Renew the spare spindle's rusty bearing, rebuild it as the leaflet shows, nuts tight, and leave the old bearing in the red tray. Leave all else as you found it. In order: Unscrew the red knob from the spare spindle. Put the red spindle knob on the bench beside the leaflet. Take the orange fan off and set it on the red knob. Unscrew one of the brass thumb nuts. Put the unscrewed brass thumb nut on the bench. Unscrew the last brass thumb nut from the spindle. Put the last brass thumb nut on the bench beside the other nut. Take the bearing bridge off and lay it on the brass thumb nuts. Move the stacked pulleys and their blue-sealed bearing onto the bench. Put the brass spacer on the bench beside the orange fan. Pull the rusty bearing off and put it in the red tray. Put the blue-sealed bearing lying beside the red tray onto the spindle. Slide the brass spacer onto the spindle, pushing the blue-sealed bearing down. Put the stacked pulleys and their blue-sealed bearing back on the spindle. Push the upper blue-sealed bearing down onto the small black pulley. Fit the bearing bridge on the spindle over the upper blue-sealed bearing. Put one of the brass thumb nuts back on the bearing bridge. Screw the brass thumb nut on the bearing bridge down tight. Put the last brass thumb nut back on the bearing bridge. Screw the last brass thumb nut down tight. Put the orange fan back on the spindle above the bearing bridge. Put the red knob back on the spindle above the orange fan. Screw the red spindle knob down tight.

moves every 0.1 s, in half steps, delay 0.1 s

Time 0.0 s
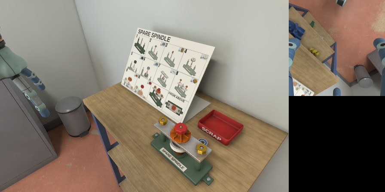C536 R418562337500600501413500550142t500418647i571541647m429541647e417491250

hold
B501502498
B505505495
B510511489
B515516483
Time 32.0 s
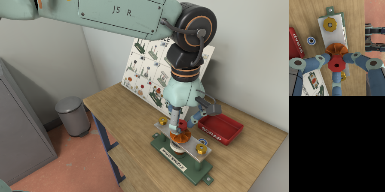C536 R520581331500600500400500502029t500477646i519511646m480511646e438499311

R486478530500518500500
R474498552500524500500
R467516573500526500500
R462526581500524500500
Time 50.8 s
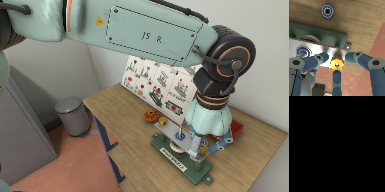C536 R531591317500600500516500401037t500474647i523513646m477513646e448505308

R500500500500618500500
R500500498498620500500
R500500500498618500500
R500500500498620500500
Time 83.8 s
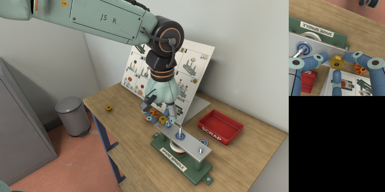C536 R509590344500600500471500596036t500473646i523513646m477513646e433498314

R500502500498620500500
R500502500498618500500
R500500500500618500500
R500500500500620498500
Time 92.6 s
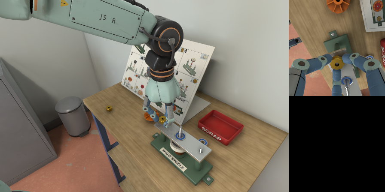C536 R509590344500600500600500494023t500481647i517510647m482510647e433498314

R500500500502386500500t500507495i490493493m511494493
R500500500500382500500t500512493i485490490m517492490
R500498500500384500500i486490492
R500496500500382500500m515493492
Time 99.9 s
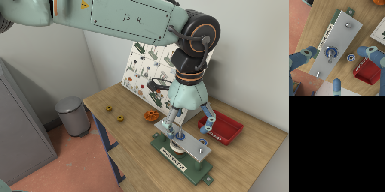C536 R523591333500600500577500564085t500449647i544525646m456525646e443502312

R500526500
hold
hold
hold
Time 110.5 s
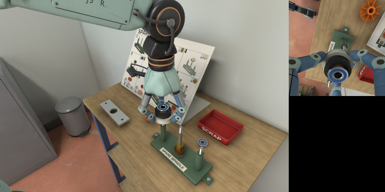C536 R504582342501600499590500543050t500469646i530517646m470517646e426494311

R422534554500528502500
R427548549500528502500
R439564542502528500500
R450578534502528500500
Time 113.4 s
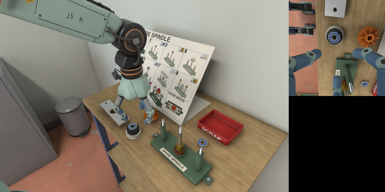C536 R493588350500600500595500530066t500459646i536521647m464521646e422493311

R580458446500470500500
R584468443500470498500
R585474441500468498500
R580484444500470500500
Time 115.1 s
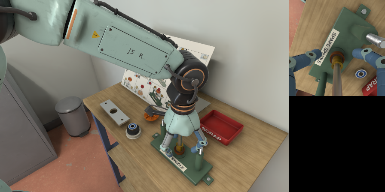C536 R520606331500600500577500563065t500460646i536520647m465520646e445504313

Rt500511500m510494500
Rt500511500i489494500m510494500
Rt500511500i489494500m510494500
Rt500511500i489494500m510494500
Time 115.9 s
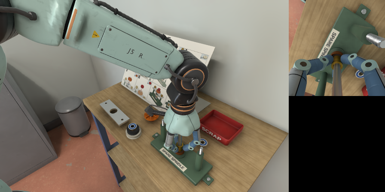C536 R520606331500600500577500563017t500484647i514508648m485509648e445504313

R500498500t500506496i490494493m509495494
R500478500
R500454500i491495496
R500440500
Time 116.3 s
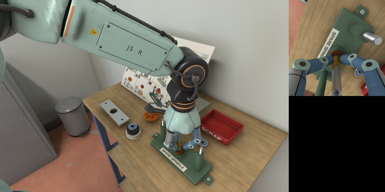C536 R520601331500600500577500563016t500484645i514508646m485508646e443502312

R502434500
R502434500t500507497i489494494m510495495
R500436500t500508496i488493493m511495494
R500436500t500509496i487493493m512494494
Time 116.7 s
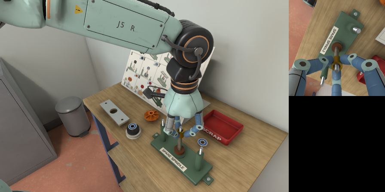C536 R520587331500600500578500563015t500484645i514507646m486508646e439500311

R497442506
R485460526
R472482550
R460504569
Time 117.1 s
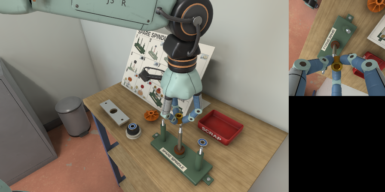C536 R517578336500600500578500563015t500485645i514507646m486508646e435498312

R452520583
R447528589500498500500
R447534589
R450538585
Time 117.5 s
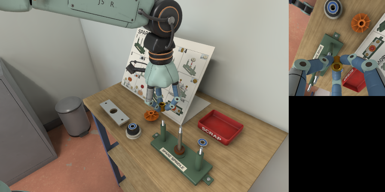C536 R506584355501600500577500564015t500485645i514507646m486508646e432498316

R450544583
R452546583
R452550583
R452550583
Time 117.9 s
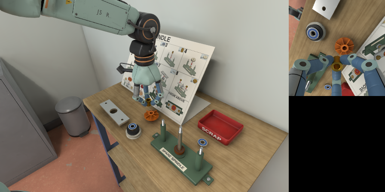C536 R495594373501600500577500564015t500485645i514507646m486508646e432500322

R451552581
R455554576500500500500
R460558567
R473558544
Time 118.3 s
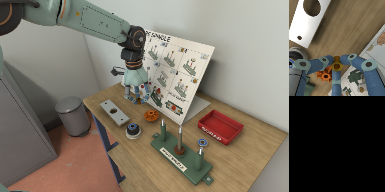C536 R485606389500600499577500564015t500485645i514507646m486508646e433505332

R489556522
R497542506
R500526500
R500510498i487494493m513495494
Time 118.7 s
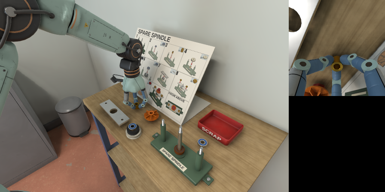C536 R484615392500600500577500564015t500485645i514507646m486508646e436508335

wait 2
Rt500504498i494497497m506497497
Rt500499500i500499500m500499500
Rt500498500i502501500m498501500
Rt500496500i503502500m496502500
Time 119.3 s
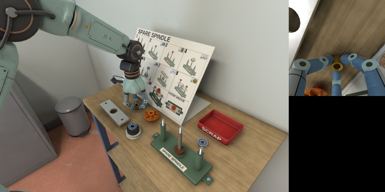C536 R484615392500600500577500564018t500483646i515508646m485508646e436508335

Rt500489500i510506500m491506500
Rt500486501i512507500m489507500
Rt500489501
Ri505503500
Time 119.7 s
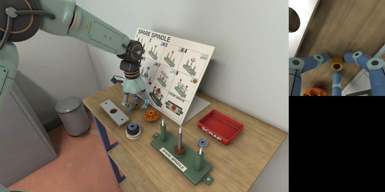C536 R484615392500600500577500564042t500470646i525514646m475514646e436508335

hold
hold
R500488500
R500466500
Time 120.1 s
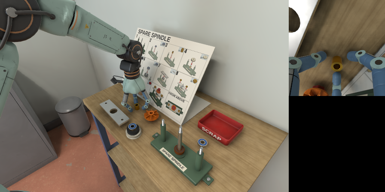C536 R484615392500600500577500564046t500469647i527515646m473515646e435507335

R507448489
R518442470
R532444448
R542450430
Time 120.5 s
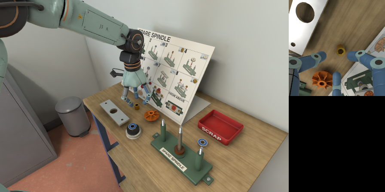C536 R487603386500600500577500564046t500469647i527515646m473516646e433503329

R547452422
R546456418
R548456417
R549456419
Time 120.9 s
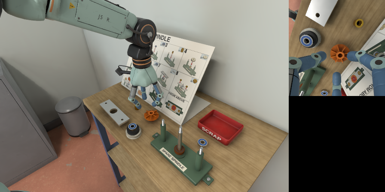C536 R498593368500600500577500564046t500469647i527515646m473516646e432499321

R550458417
R550460415500500500500
R550462415
R550466415
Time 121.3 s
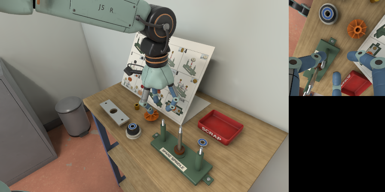C536 R508584350500600501577500564046t500469647i527515646m473516646e433498315

R552472417
R549480421
R538498435
R523520459
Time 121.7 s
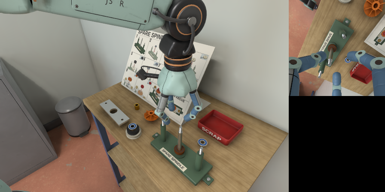C536 R519580333500600500577500564046t500469647i527515646m473516646e437499311

R512548480
R503576494
R500584500
R498570502
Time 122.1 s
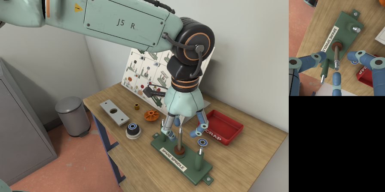C536 R520594331500600500577500564046t500469647i527515646m473516646e441501312

R500552500497500504500
R500538500489500511500
R500530500484500518500
R500528502483500522500
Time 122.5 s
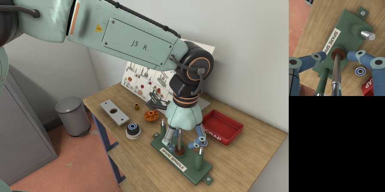C536 R520603330492599493576511564046t500469647i527515646m473516646e448506314

R500526500482500520500
R500522500482500520500
R500518500486500516500
R502514500491500511500
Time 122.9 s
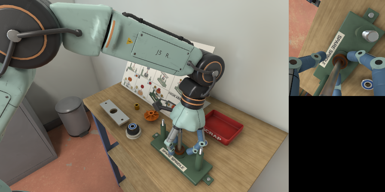C536 R519608330478596481574529561046t500469647i527515646m473516646e457515318

R500510500495500507500
R500508500
R500504500
hold
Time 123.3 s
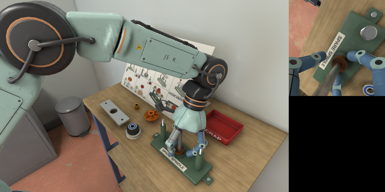C536 R519610330475595479573533560046t500469647i527515646m473516646e459517319

hold
Rt500512500i490495500m509495500
hold
Rt500503500i490494500m509495500
Rt500499500i499499499m500500499
Rt500502498i494496496m504498497
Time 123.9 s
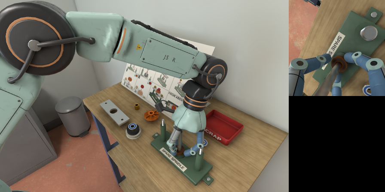C536 R519610330475595479573532560031t500477647i521512648m479512647e459517319

Rt500510496i488494493m510495495
Rt500512495i485492492m513493494
Rt500507497i485492492m513493494
Rt500504499i482491491m515493493
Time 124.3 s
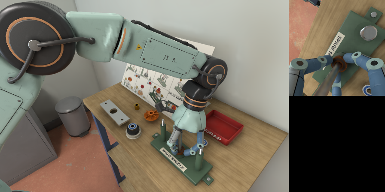C536 R520610330475595479573532560024t500486643i520511646m480511645e459517319

Rt500501500m516494493
Ri481492492
Ri481493491
Rt500500501m517495493
Ri482494492
Ri481494491m518496492
Rt500509495i469487481m529489483
Rt500521486i458480464m541481467
Rt500524483i455478457m544479460
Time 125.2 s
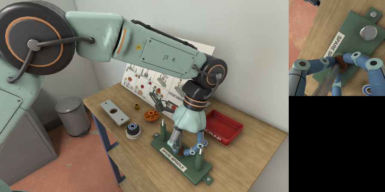C536 R520610330475595479573532560020t500489642i519510646m481510645e459517319

Rt500522484i454478456m544480459
Rt500522485
Rt500521485i454479456
Rm544481459
Rt500521486i454479455
hold
R500498500
Rt500520487i454480455m545481458
R500496500
R500494500
R500492498t500519487m545481457
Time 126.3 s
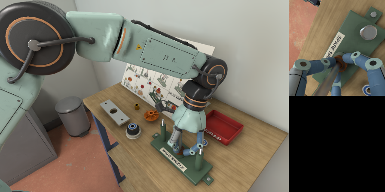C536 R520610330475595479573532560019t500489642i519510645m481509645e459517319

Rt500518488m545482458
R500490500i454481457
hold
R498488500t500517489i454481455
hold
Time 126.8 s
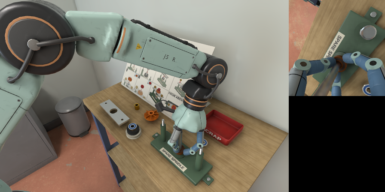C536 R520609330475595479573532560019t500489642i519510645m481510645e458517319

R500488500t500516490i453481455m545483458
R500488498
R498488498m546483457
R498488498t500515491i454482457m545483458
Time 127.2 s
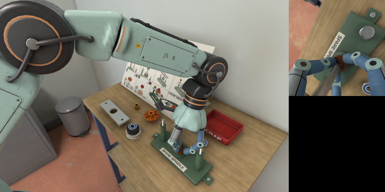C536 R520608330475595479573532560019t500489642i519510645m481510644e458516319

R498488500m545484459
R498488498t500514492m545484460
R498488498i454483458m544485461
R498486498t500512492i455484459m544485462
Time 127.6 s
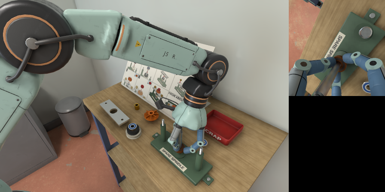C536 R520607330475595479573533560019t500489643i519510645m481510645e458516319

R498486498t500511493i455484460m544486463
Rt500510494i455485462m543487464
Rt500509495i456485462
Rm543487465
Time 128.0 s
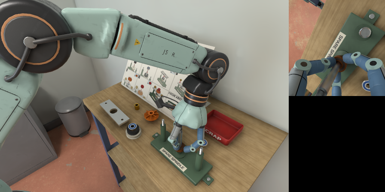C536 R520606330475595479573533560019t500489643i519510645m481510645e458516319

Rt500508495
Rt500507496i456486463
R498500498m543488466
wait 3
R500500500
hold
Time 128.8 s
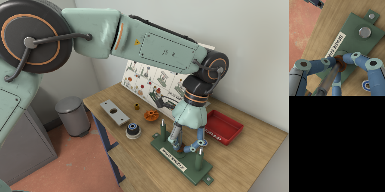C536 R520606330475595479573533560019t500489643i519510645m481510645e458516319

hold
hold
Rt501507497
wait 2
Rm543488465
Rt500505497i461486470m538488472
Rt500502499i484494492m515495493
Rt500499500i501500500m499500500
Rt500497500i502502500m498502500
Rt500495500i503503500m497503500
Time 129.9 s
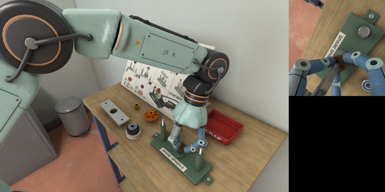C536 R520606330475594479573533560023t500488643i521511646m479510645e458516319

Rt500483502i508506500m492506500
Rt500482503i509507501m490507501
Rt500487503i505504501m495504502
Ri500500501m500501501
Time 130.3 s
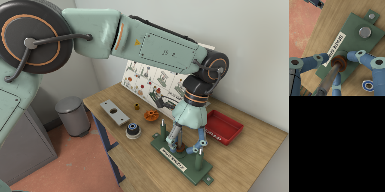C536 R520606330475594479573533560048t500470646i529517646m471516646e458516319

R500498500507500491500
R498498498516500480500i498499500
R496498497519502477500
R498502498519502477500
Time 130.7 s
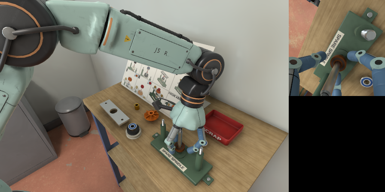C536 R520606330486598488576519562046t500469647i527516647m473516646e452510316

R500504500519500477500
R500504500518500480500
R500502500510500487500
hold
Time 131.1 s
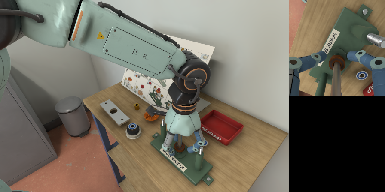C536 R520607330500600499577501563046t500469647i527516647m473516646e446504313

hold
hold
Rt500505500i496498500m504498500
Rt500512500i490494500m510494500
Rt500512500i490494500m510494500
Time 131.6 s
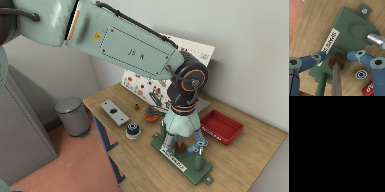C536 R520607331500600500577500563042t500471647i525515647m475515646e445504313

Rt500511500i490494500m510494500
Rt500504497i495497497m504497497
Rt500512493i485491490m514492491
Rt500520488i475485483m524486484
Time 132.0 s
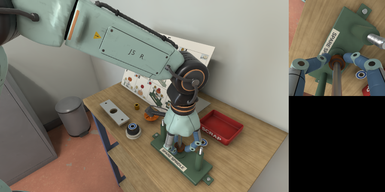C536 R520607331500600500577500563028t500478647i519511647m481511647e445504313

Rt500521489i475485483m525486484
Rm524487485
Rm523487485
R500496500
R500494500
R500492500502500498500
R500486500
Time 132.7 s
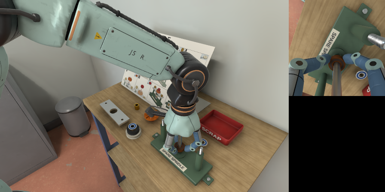C536 R520607331500600500577500563025t500479646i518511646m482510645e445504313

R500480500
R500470500
R500462500
R500452500
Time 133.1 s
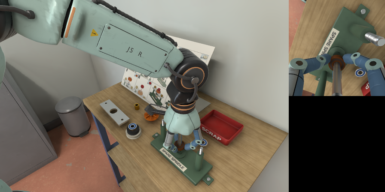C536 R520603331501600500577499563025t500479646i518510646m483511645e443503312

R500452500
R500456500
R500458500
R500456500
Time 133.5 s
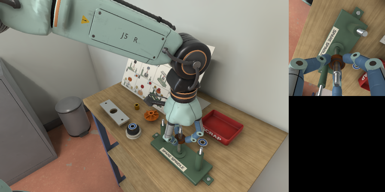C536 R520595331501600500577499563025t500479646i518510646m483510645e441501311

R500456500m521486486
R500454500
R500452500500498500500
R507450505500488502500
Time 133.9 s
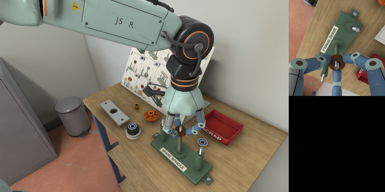C536 R520586331501600500577499564025t500479646i518510645m483510645e438499311

R518462512500476502500t500520489i477485485
R544474527500458500500
R568484542500444500500
R583492552500440500500
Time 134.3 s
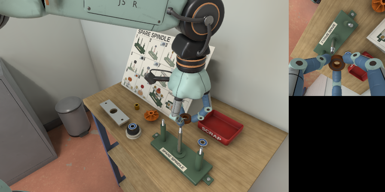C536 R527578335501600500560499580025t500479645i518510645m483510645e446504313

R587498556500438500500
R581500552500444500500
R572502546502452500500
R565502540502456498500
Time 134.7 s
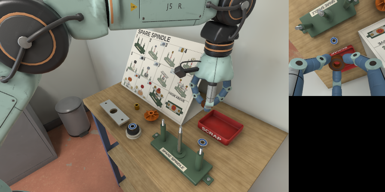C536 R544577346500600500521500598025t500479645i518510645m483510645e465524320

R550504530502464498500
R531508520500474500500e562630516
R513506508500488500500e539592507
Re514538500
